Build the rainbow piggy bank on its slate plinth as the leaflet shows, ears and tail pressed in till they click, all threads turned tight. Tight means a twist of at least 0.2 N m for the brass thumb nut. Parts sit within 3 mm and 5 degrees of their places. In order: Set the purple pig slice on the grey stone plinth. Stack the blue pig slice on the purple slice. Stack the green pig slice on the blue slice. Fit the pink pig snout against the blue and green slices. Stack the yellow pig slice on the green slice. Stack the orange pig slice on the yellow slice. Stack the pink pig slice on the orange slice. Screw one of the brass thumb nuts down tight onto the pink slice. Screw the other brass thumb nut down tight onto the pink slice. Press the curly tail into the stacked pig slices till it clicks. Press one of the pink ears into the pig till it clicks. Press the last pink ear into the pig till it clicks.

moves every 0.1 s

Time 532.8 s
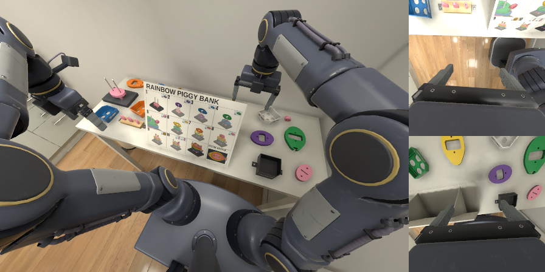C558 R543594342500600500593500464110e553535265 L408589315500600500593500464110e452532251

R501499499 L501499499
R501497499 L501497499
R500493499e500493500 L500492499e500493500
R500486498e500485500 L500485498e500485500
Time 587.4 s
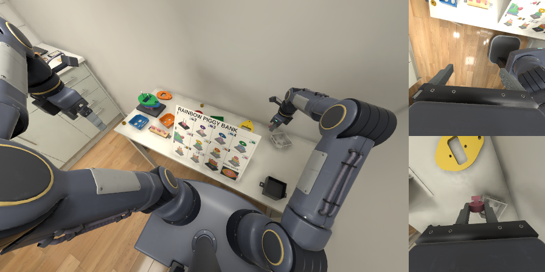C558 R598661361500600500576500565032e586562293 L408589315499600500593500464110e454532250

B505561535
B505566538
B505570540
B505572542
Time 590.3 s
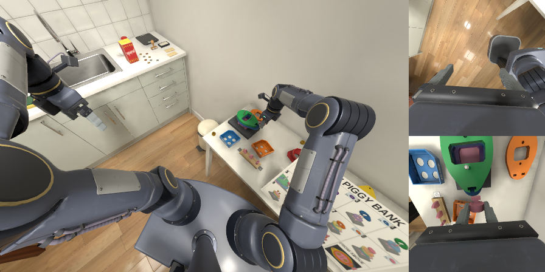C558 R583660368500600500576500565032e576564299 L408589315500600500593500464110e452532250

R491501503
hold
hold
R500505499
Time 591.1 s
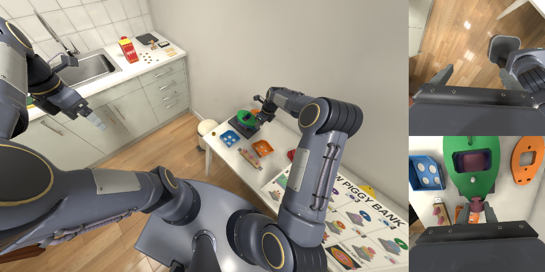C558 R581665369500600500576500565032e575566301 L408589315500600500593500464110e452532250

R500507499
hold
hold
R501500499500500500510
hold
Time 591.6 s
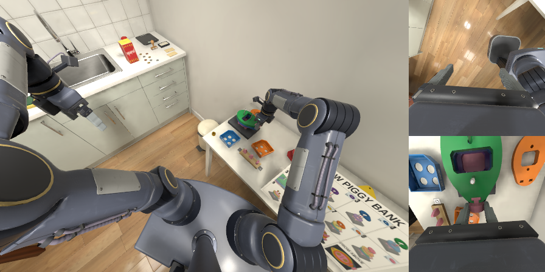C558 R581667369500600500576500565032e575567302 L408589315500600500593500464110e452532250

hold
hold
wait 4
R499499499
hold
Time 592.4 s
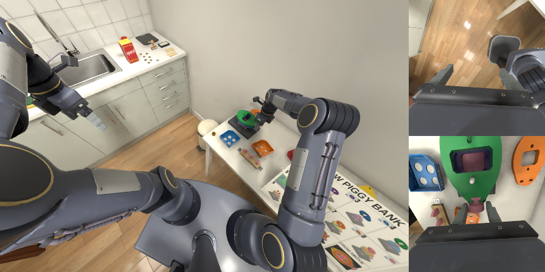C558 R581667369500600500576500565042e575567302 L408589315500600500593500464110e452532250

hold
hold
R506480495500502500500
R514462489500505500540
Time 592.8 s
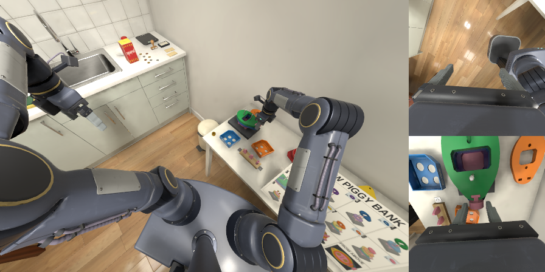C558 R581665368500600500577500564042e575566301 L408589315500600499593500464110e452532250

R528460477501511500540
R541474465500516500540
R550490459500519500540
R551501459500520501540
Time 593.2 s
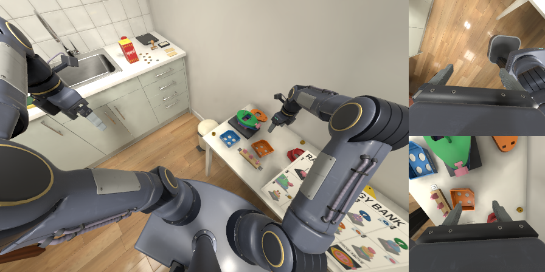C558 R599653354500600500590500544079e581555290 L408589315500600499593500464110e452532250

R553507458500521500531
R551509459499520500500e517495484
R551510458499520500500e517498486
R550510459500520500500e519500486
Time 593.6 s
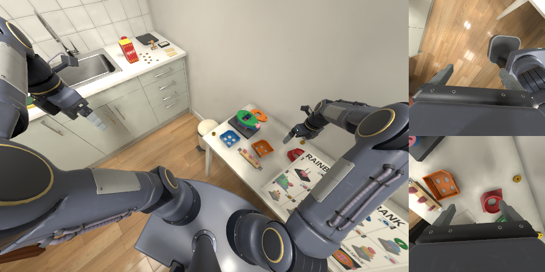C558 R621657337500600500599500515103e589553282 L408589315500600499593500464110e452532251

R551510458500520500500e520501486
R550510458500520500500
R551510458500520500500
R552510458500520500500
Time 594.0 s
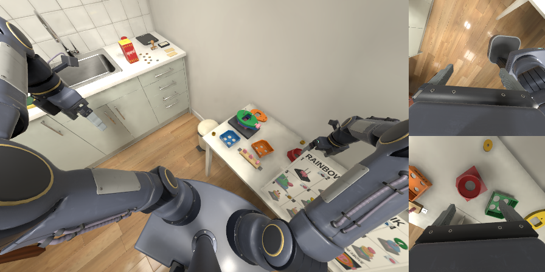C558 R643662320499600500599501486103e598554277 L408589315500600500593500464110e452532251

R552510458500520500500
R550510459500520499500
R550510458500521499500
R550510459500520500500
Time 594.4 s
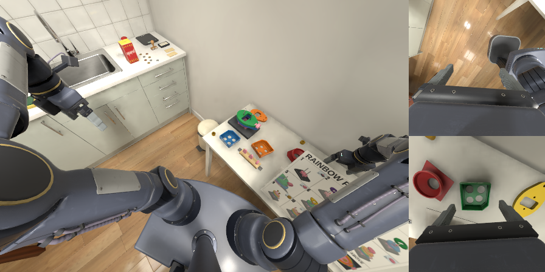C558 R661666306500600500592500461103e608560272 L408589315500600500593500464110e451532251

R552510458500520500500
R551510459500520500500
R551510458500521499500
R550510458500520499500
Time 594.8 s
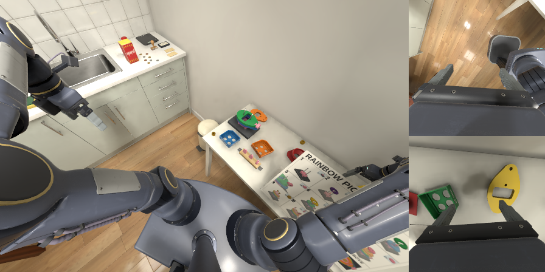C558 R685671286500600500574500433103e620570268 L408589316500600500593500464110e451532251

R546508462500518499500
R539507468500515500500
R522504482500509499500
hold
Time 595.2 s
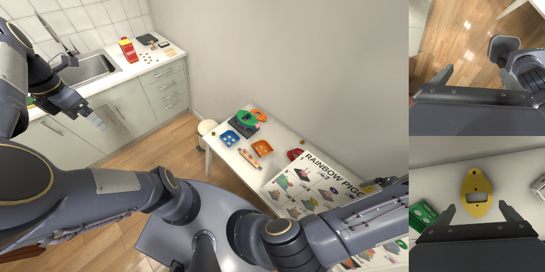C558 R699674276500600500561500420103e629583263 L408589316500600500593500464110e451532251

hold
R498498500
hold
hold
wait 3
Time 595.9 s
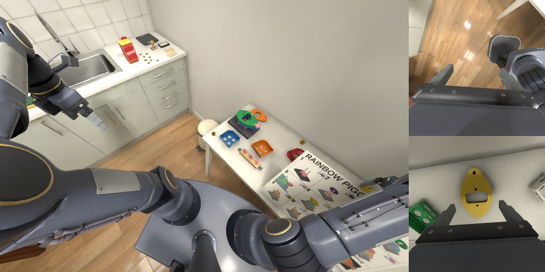C558 R699674276500600500561500421103e629582263 L408589316499600500593500464110e451532251

R499510500
R499521501
R499526501
R500523500
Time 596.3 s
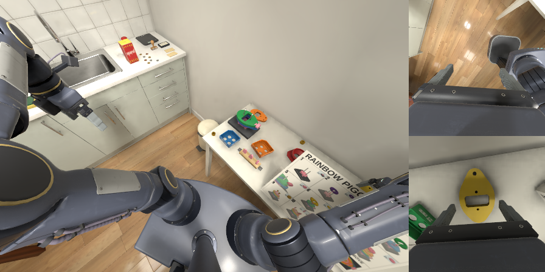C558 R699681276500600500561500421103e630586264 L408589316500600500593500464110e451532251

R499521499
R499517499
R499510500
hold
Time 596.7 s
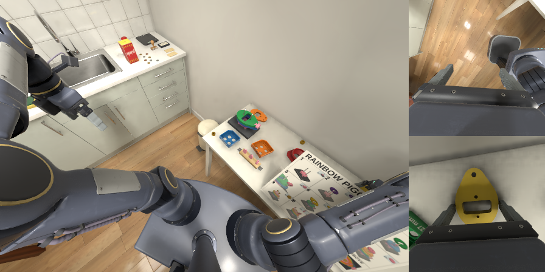C558 R699688276500600500561500421103e632591264 L408589316500600500593500464110e451532251

hold
hold
R499499499501500500460
R499499499501500500460
R499499499500500500460
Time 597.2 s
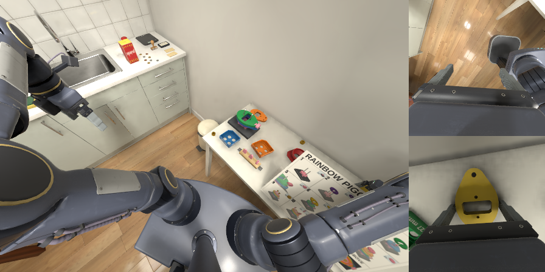C558 R699689276500600500561500421103e632591264 L408589316500600500593500464110e451532251

hold
hold
hold
hold
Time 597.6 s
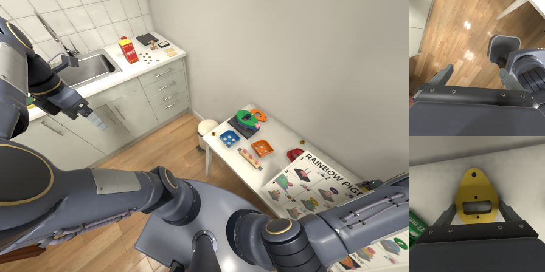C558 R699689276500600500561500421099e632591264 L408589316500600500593500464110e451532251

R499499500500500500460
R499499500500500500490
R499499499500500500490
R499499499500500500490
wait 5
R499479499e496489502
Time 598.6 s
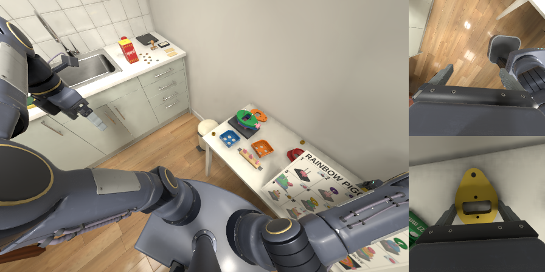C558 R699689276500600500561500421093e632591264 L408589316500600500593500464110e451532251

R498459500e492476501
R496442504e487466500
R490440509e484464501
R482442519e479463505
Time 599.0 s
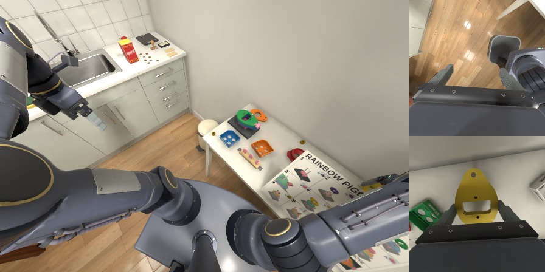C558 R697668278500600500561500421093e626578264 L408589316499600500593500464110e451532251

R473449529500499501500e475464509
R464461536500495500500
R457471540500491500500
R452483540500486500500
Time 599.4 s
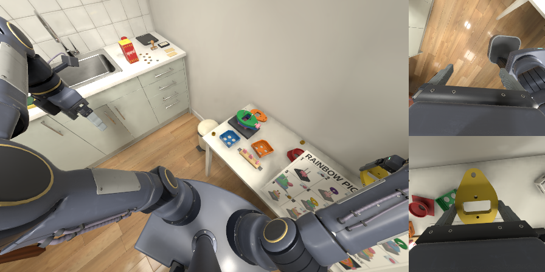C558 R684652292501600500566500425093e615563268 L408589315499600500593500464110e451532251

R450491540500483501500
R448495541500481501500
R448496541500481500500
R449496540500481500500
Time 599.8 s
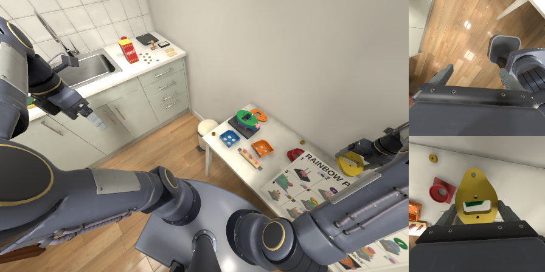C558 R665649307500600500581500442093e604555271 L408589315499600500593500464110e451532251

R448496540500480500500
R448496541500480500500
R448496540500480500500
R448496540500480501500
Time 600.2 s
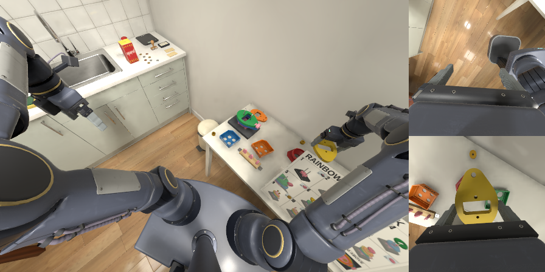C558 R641648327501600500596499471093e595551275 L408589315499600500593500464110e451532251

R450496539501481501500e480500516
R449496540501481500500e480502518
R449496540500481500500e481504518
R449497540500481500500
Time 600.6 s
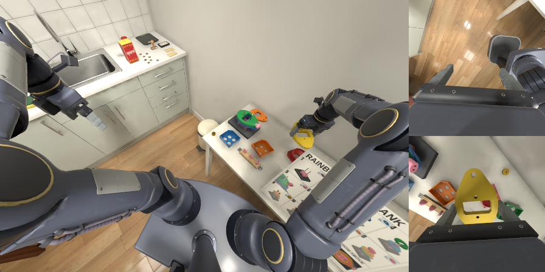C558 R620646343500600500600500499093e587551282 L408589315500600500593500464110e452532251

R449497540500480500500
R449496540500480500500
R448496541501480501500
R449497541501481501500
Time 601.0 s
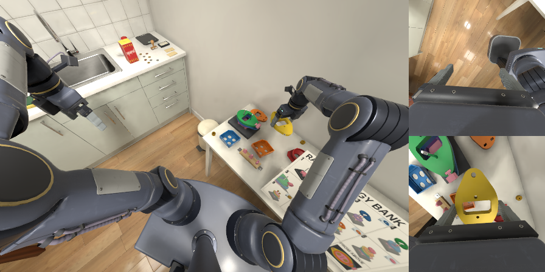C558 R601645358500600500597500524093e580556291 L408589315500600500593500464110e452532250

R449497540501481500500
R449496540500481500500
R449496539500481500500
R453497536501482500500
